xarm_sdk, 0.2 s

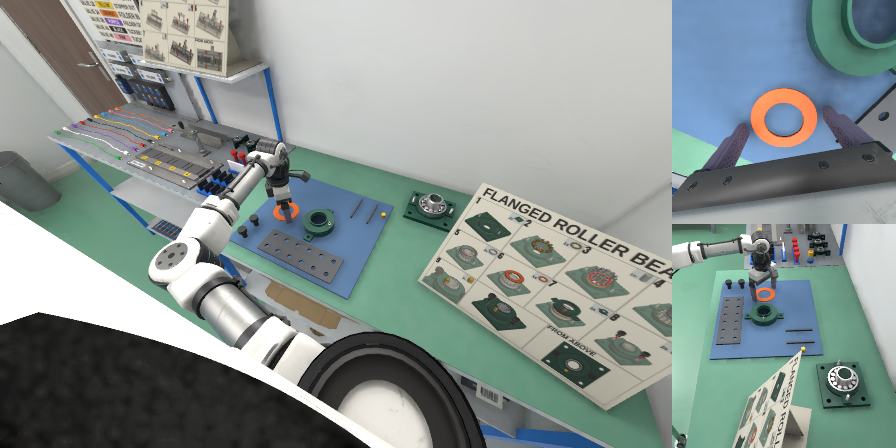R 655 430 874, 0 0 -100, -72 -70 0, 103. Base. Head 26 50. Camera 239 34 1440, 58 28 -77, 44 -90 0
arm.set_servo_cartesian([654.9, 430.3, 873.7, 179.9, -0.2, -45.8])
arm.set_gripper_position(798)
base.move(0.0, 0.0, 0.0)
head.move(25.8, 49.9)

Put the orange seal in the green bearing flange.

arm.set_servo_cartesian([654.8, 430.2, 870.9, 180.0, -0.1, -45.8])
base.move(-0.2, 0.1, 0.0)
head.move(25.7, 49.9)
